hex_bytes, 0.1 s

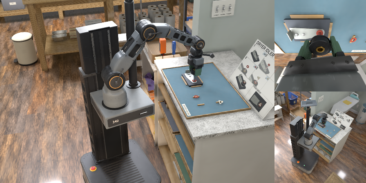R 315 979 1685, 0 100 -1, 36 -1 -93, 55. Base. Camera 1076, -2 55 83, 100 4 0

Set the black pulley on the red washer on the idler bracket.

7FD7FA81C7FC80A813844800800800
